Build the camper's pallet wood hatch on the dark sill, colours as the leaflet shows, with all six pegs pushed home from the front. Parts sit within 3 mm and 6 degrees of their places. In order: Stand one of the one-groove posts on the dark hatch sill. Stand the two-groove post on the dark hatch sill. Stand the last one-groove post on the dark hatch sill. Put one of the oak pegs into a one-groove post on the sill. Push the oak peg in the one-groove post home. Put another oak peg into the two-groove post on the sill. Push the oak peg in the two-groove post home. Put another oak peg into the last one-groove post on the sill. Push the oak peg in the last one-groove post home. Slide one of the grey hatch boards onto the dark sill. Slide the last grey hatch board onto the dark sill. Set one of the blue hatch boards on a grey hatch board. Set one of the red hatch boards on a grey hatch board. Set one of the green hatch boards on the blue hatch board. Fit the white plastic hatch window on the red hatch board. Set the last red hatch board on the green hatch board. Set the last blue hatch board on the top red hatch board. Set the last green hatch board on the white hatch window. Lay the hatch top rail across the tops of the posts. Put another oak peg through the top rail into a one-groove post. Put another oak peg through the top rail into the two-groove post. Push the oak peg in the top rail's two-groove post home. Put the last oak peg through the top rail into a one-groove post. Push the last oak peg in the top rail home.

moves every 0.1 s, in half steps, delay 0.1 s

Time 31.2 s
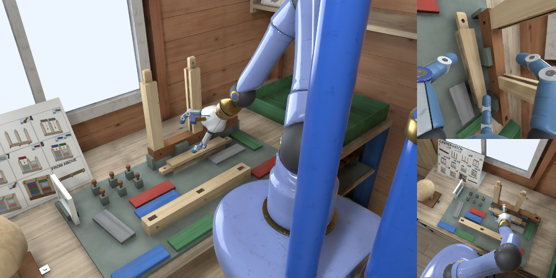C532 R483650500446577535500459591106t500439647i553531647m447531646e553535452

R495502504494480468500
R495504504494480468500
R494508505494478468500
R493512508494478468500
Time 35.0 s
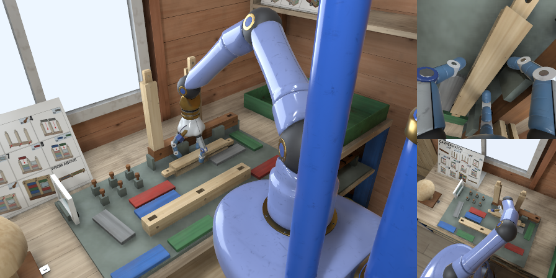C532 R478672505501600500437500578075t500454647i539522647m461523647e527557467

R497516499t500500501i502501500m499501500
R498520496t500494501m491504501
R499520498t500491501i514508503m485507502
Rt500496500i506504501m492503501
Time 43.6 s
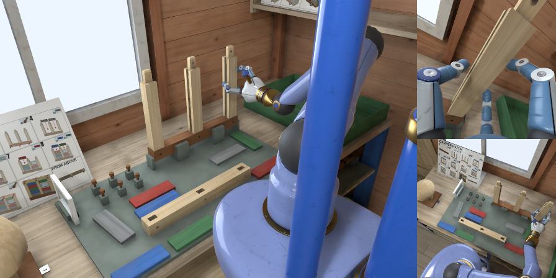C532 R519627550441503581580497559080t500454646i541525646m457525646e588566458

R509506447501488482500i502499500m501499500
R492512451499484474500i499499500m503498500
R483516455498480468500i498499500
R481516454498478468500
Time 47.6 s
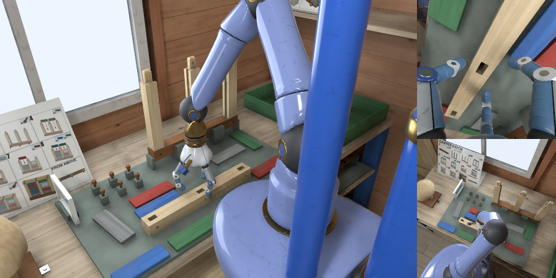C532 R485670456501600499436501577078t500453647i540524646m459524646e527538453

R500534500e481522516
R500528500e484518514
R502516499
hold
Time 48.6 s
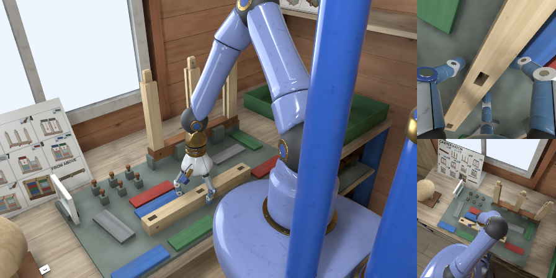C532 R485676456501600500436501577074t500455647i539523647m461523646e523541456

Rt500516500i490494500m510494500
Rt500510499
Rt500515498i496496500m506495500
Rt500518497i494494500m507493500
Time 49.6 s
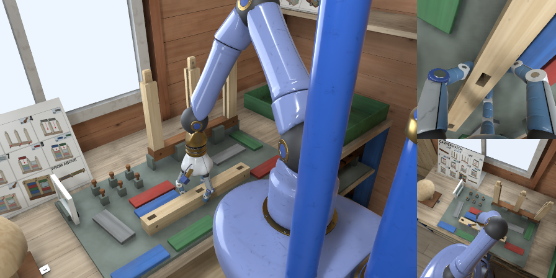C532 R485676456500600500436500577052t500469648i529520648m471520648e523541456

R498488501
R501476497
R508472485500502500500
R516476473
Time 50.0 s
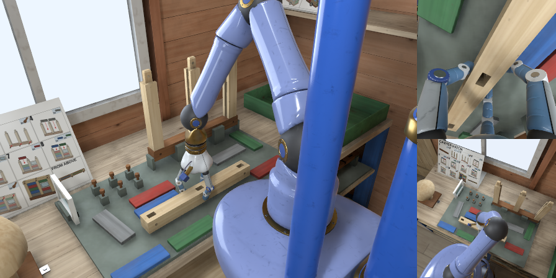C532 R486671454500600500437500577052t500469648i529520648m471520648e525538454

R514498474
R509522482
R506528493
R503520497
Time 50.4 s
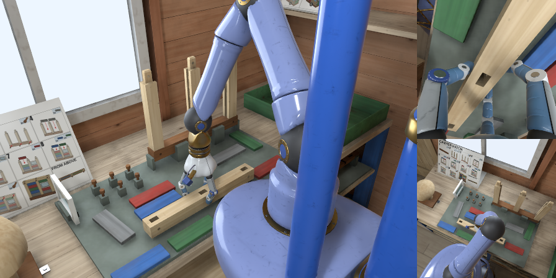C532 R488675451500600500437500577052t500469648i530520648m471520648e522538452

R501510497
hold
R500502500t500505497i500495498m499495498
Rt500507495i500493497m497493497
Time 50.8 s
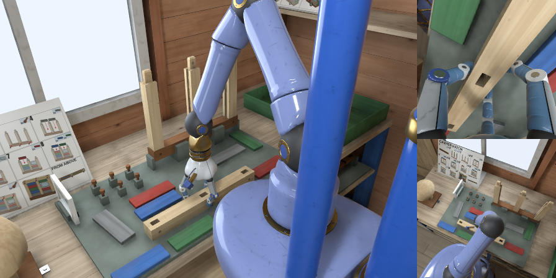C532 R488676451500600500437500577052t500469648i529520647m471520648e521539452

R500504500t500506496i499496498m497494498
R500502500t500503500i500498501m500498501
R500498500t500501502i500500502m501501502
Rt500500502i501501502m500501502
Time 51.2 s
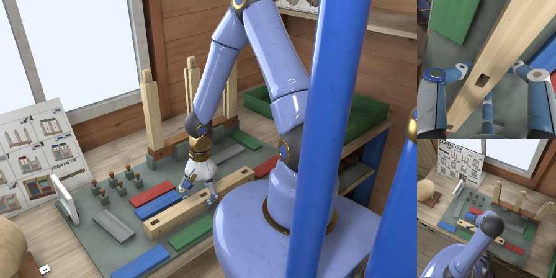C532 R488676451500600500437500577055t500467648i530520647m470521647e521539453

R500498500t500500501i502501500m499501500
R500498500t500499500i503501500m498501500
R500496500t500495499i506502500m495502500
R500490500t500488498i509503499m491503499
R500482500t500485498i512504499m488504499
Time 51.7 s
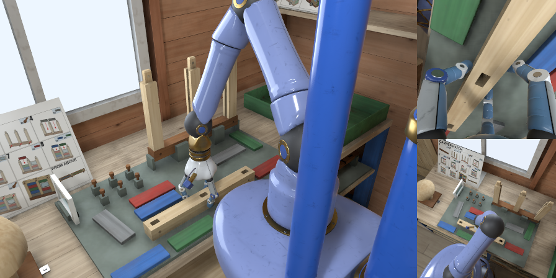C532 R488675451501600500437500577062t500463648i534522648m467522648e521538452

R500470500t500490499i508502499m492502499
R500462500t500496500i503500500m496500500
R500466500t500501500m500499500e530482488
R500474500t500501500i499499500e523488492
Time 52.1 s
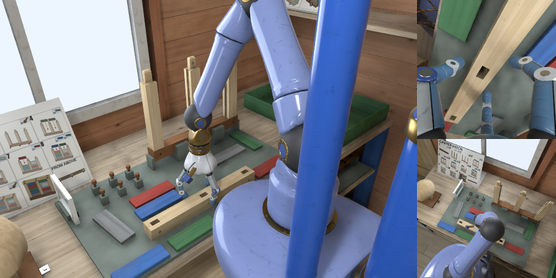C532 R488669451500600500437500577081t500451647i542524647m458525647e527534450

Re512494497
R500496500
hold
hold
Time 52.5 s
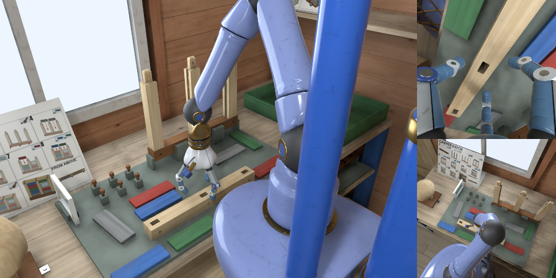C532 R488666451500600500437500577080t500452647i541524647m459524647e528533449

R487496506500506500500t500506500i495497500m505497500
R471492513502512499500t500511500i490494500m510494500
R452488520502520499500t500512500i490494500m510494500
R435486526500526500500t500512500i489494500m511494500
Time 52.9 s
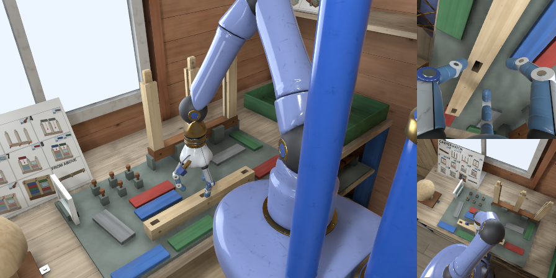C532 R480665454501600500445500584059t500463647i533519647m467519647e526534449

R422482532501532502500t500513500i489494500m511493500e474522514
R416480537503534501500t500513500i489494500m511493500
R418480536502536499500t500511500i489494500m511494500
R420482533500538500500t500507498i492495497m509495497
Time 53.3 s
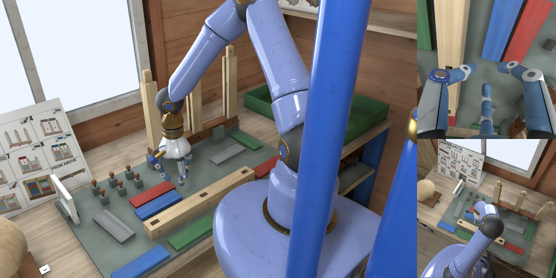C532 R465661461502600501465500594034t500476647i522513647m478513647e519539452

R427484532500538500500t500502500i498499500m503499500
R435484530500538500500t500503499i497498499m504498499
R445486523500538500500t500509497i489494496m511493495
R456488518499538498500t500501500i499500500m500499500
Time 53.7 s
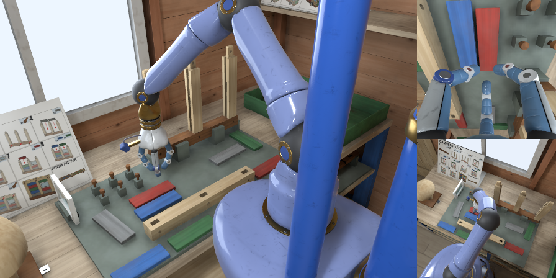C532 R451658467502600499493501600021t500481646i517510645m485509646e511544452

R470492512497536499500t500498501i501501501m498501501e482518504
R482496508497536499500
R487498510497538497500
R485502511497538497500
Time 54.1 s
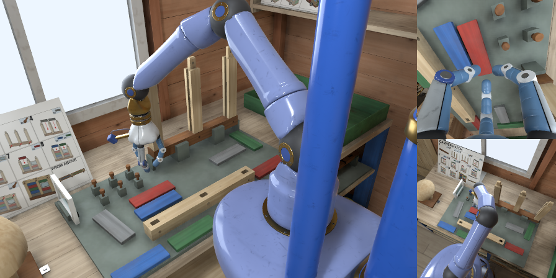C532 R446657469504600496523503597024t500480646i517510646m483510646e507547453

R475506518497536499500
R466510527497536499500
R451514538499538498500
R438518547502538499500
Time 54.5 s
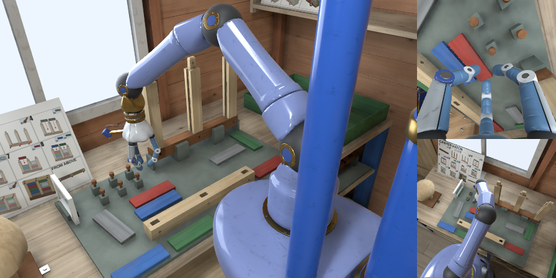C532 R437659476504600493549504587024t500480647i517510646m483510646e501554454

R436518547503532501500
R443516544503528501500
R456512534503520501500
R471510522503514501500
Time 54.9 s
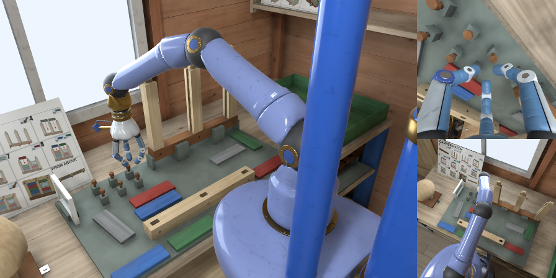C532 R427662484503600493564503577024t500480647i517510646m483510646e491566454

R485504511
hold
hold
hold
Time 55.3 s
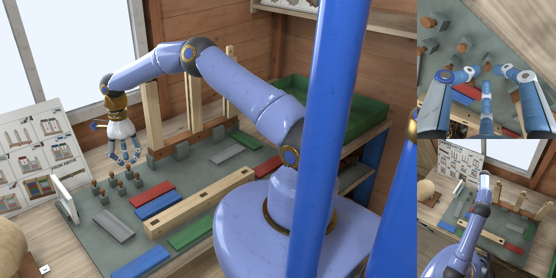C532 R426663485503600494565503576024t500480647i517510646m483510646e490568453

R499512503
R499524503e499518507
R499530503e499520507
R501526502e500516504
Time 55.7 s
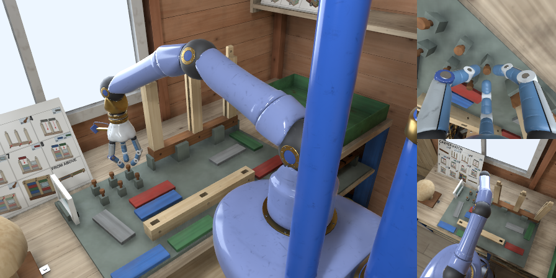C532 R425667485503600494565503576024t500480647i517510646m483510646e490571454

R500516500503500501500
hold
hold
hold
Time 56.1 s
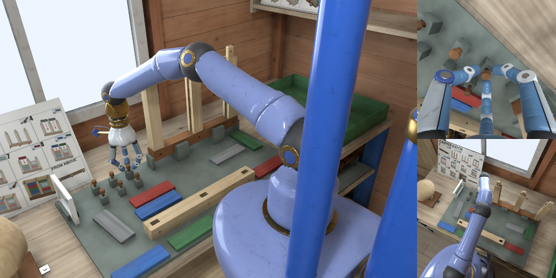C532 R425669485502600495565502576024t500480647i517510646m483510646e489572455

Rt500503500i498499500m502499500
Rt500505500i496498500m504498500
hold
Rt500505500i496497500m504497500
Rt500505500i496497500m504497500
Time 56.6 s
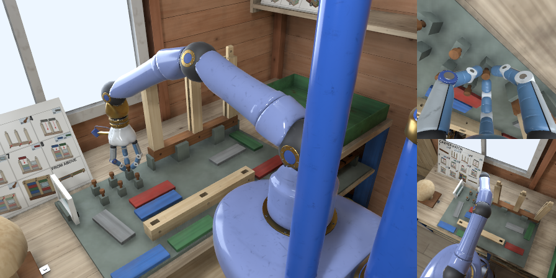C532 R425669485502600495565502576016t500485647i514508646m486508647e489572455

Rt500505500i496497500m504497500
Rt500500499i498499500m501500500
Rt500504497i494496496m507496496
Rt500509494i488493492m513493492
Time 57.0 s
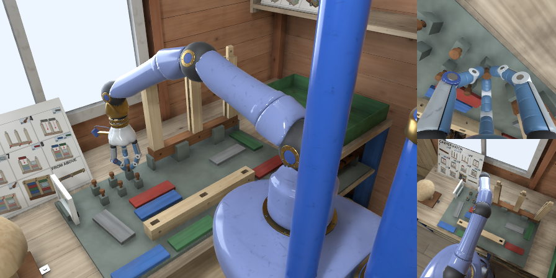C532 R425669485502600495565502576012t500486646i512507647m488507647e489572455

Rt500514493i484491489m517491489
Rt500513494i485492491m516491490
hold
hold
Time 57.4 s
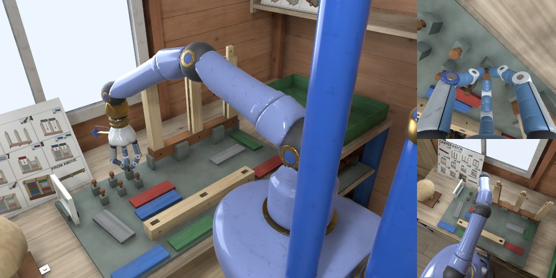C532 R425669485502600495565502576009t500488646i511507646m489506646e489572455

R500484500
R502466499
R516446497503498505500
R536434492508498512500
